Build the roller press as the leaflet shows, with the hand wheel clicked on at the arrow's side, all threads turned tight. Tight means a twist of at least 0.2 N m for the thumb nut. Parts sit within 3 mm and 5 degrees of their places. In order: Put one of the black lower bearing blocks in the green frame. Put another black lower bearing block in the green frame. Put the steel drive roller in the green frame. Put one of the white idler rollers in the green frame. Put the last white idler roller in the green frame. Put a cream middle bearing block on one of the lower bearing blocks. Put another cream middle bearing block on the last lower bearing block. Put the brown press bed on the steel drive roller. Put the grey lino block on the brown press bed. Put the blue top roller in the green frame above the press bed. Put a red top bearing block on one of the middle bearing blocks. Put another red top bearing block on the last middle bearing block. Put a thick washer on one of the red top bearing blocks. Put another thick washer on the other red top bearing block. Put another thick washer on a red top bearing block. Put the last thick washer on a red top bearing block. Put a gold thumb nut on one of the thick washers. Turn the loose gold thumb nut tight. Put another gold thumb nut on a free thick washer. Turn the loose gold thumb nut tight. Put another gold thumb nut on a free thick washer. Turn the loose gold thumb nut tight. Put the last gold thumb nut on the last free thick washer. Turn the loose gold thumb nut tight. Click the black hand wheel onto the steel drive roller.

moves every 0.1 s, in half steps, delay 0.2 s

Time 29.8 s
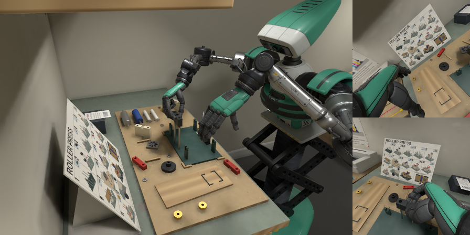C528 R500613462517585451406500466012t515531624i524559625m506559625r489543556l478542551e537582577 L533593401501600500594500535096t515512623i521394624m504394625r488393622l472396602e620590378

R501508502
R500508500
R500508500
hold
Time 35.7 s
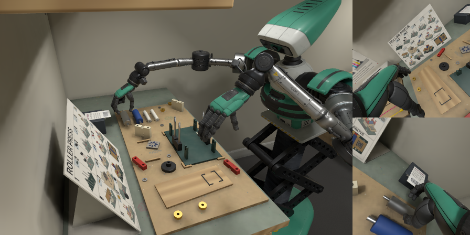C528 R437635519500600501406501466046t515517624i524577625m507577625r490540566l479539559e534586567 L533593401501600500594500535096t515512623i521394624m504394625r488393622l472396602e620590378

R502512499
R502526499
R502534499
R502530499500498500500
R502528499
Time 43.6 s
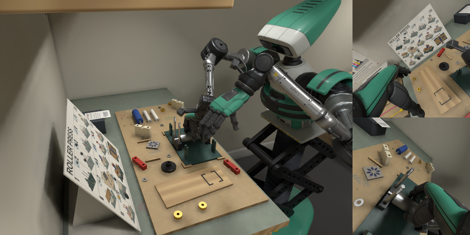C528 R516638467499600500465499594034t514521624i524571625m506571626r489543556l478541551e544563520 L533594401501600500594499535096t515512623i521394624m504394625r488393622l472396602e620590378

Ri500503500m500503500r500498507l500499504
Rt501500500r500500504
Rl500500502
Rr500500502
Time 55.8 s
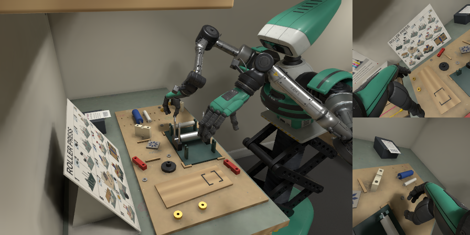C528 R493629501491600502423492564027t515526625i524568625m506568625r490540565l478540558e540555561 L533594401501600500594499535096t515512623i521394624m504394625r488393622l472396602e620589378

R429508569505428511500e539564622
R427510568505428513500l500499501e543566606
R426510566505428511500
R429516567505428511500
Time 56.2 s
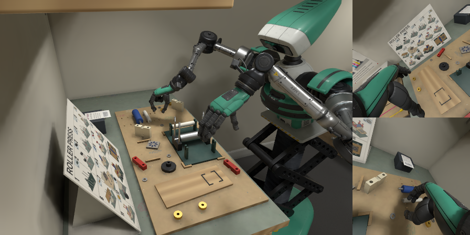C528 R480630513485599500404486523027t515526625i524568625m506568625r490540566l479540559e545566587 L533594402501600500594500535096t515512623i521394624m504394625r488393622l472396602e620590378

R450530552502448510500
R472540527499474507500
R492534508
R498516501
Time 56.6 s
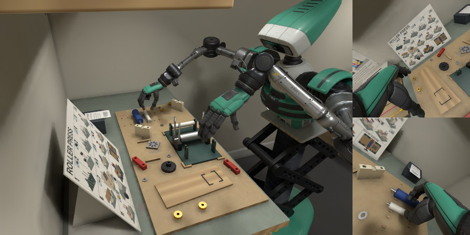C528 R464635527480598495407479470027t515526625i524568625m506568625r490540566l478539560e552575600 L533593402501600500594500535096t515512623i521394624m504394625r488393622l472396602e621589378

hold
hold
R501512502
R501526502
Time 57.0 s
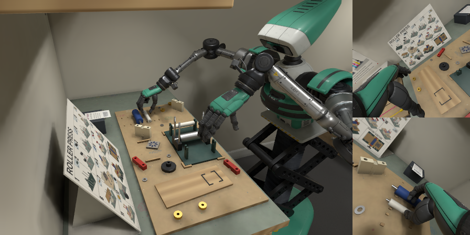C528 R463639528479598494408478467027t515526625i524568625m506568625r490540566l478539560e552577600 L533594401501600500594499535096t515512623i521394624m504394625r488393622l472396602e620589378

R503532501
R502528499
R502518499
R500512500t500502500i500499501m500499501
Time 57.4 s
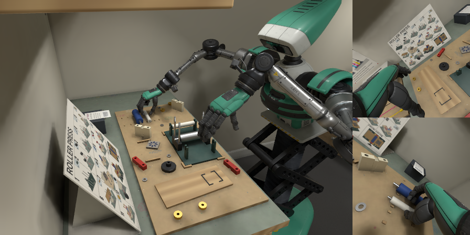C528 R463643528479598494408478467027t515526625i524568625m506568625r490540566l478539560e551578600 L533594401501600500594499535096t515512623i521394624m504394625r488393622l472396602e620589378

R498512501t500504499i499500500m500501501l501500499
Rt501510498i500497500m500499500r500500498l501501498
R498506501t499500500i500498500m500502501r501500500l501500500
Rt500498500m500503502r500500501l500500501
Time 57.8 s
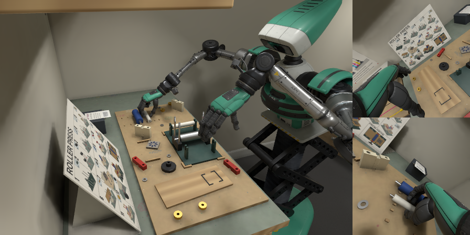C528 R464645528478597493408477468024t515527625i524567625m506565624r490540566l478539560e551579600 L533593402500600500594500535096t515512623i521394624m504394625r488393622l472396602e621589378

Ri500496500m500498501l500500501
Ri500495500m500498501
Ri500495500m500497501
Ri500495500m500501501
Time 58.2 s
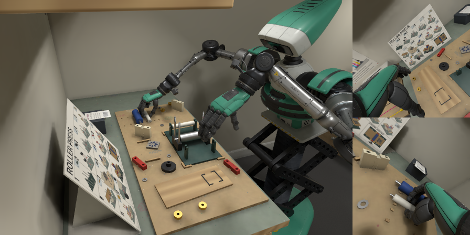C528 R464646528478597493408477468020t515528624i524565625m506563624r490540566l479539560e551579600 L533593401500600500594500535096t515512623i521394624m504394625r488393622l472396602e621589378

Ri500495500
Rt500502500i500498499m500499499
Rt501508498i499496498m500496498r500500498l500500499
Rt501515496i499493497m500493497r500500497l501500497
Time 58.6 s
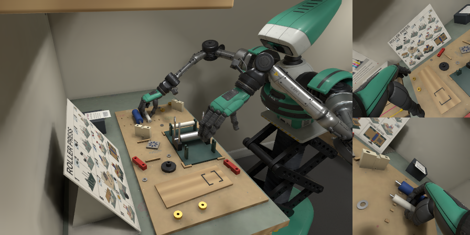C528 R463646528478597493408477467018t515528624i524560626m506561625r490540566l479539560e551579599 L533593401500600500594500535096t515512623i521394624m504394625r488393622l472396602e620589378

Rt502517495i499492497m500493497
Rm500493498r500500497
Rr500500497l501500497
Ri498492497
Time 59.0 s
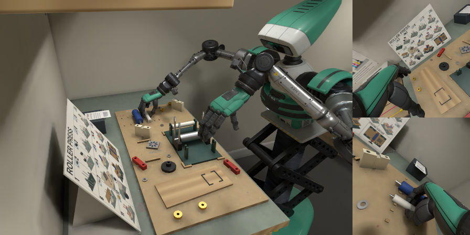C528 R463646528479597493408478467015t515530624i524559625m506559624r490540564l479539557e551579599 L533593401501600500594500535096t515512623i521394624m504394625r488393622l472396602e620589378

Rm499493497r500500497
Rr500501497l500500498
hold
R501496502
R501486502r500501498l500501498
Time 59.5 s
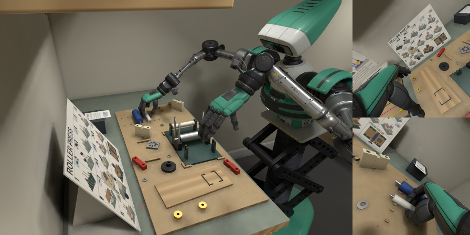C528 R463646528479597493408478467014t515530624i524559625m506559625r490541559l479539554e551579599 L533593401501600500594500535096t515512623i521394624m504394625r488393622l472396602e621589378

R500456500
R500418500
R510398487500494500500r500501499l500501499
R525396466502482499500
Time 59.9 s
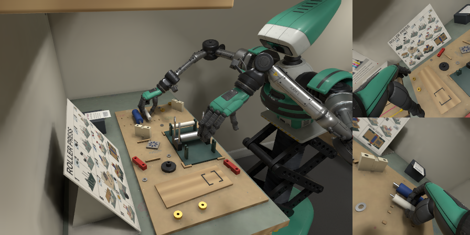C528 R463640528479597493408478468014t515530624i524559625m506559625r490542557l479540552e552579600 L532594401501600500594499535096t515512623i521394624m504394625r488393622l472396602e620589378

R544416440506468498500e501470493
R560442416507454497500e494472485
R570462403508448494500e486474478
R572472400508444494500e478480468
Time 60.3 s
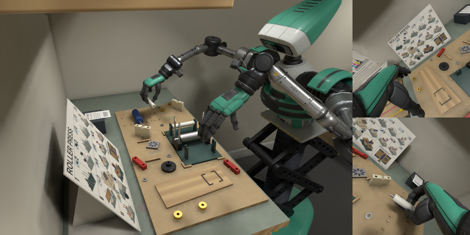C528 R468623521480598492412479457014t515530624i524559625m506559625r490542557l478541551e553574601 L533593402501600500594499535096t515512623i521394624m504394625r488393622l472396602e621589378

R570468399507444495500e475478463
R572470400507444495500e473478457
R574472399507446495500e469480448
R572470398507446495500e469480442
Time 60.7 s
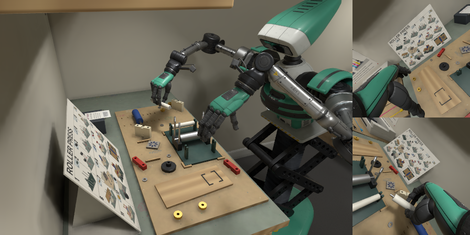C528 R485615499487599492439486422014t515530624i524559625m506559625r490542556l478541551e550568595 L533593401501600500594500535096t515512623i521394624m504394625r488393622l472396602e620589378

R572472398507444495500e465488432
R572470398507444495500e465488423
R572470398507446495500e468488414
R572470398507446497500
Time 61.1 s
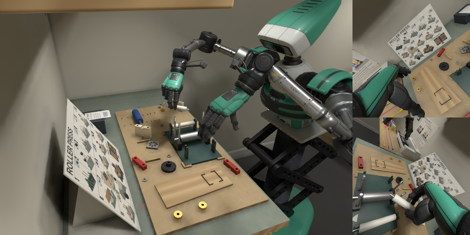C528 R498610480492600493468491405014t515530624i524559625m506559625r490542556l478541551e543565583 L533594401501600500594499535096t515512623i521394624m504394625r488393622l472396602e620589378

R572474398507446497500
R572480398507444495500e479502389
R565514412505452496500
R547562437504466498500
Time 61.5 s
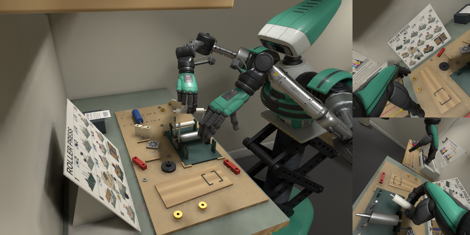C528 R514604459497600497507498400014t515530624i524559625m506559625r490542556l478541551e537563563 L533594401501600500594500535096t515512623i521394624m504394625r488393622l472396602e620589378

R526600465502480499500e488544462
R510616487e488550488
R502598499e491540499
R501562502
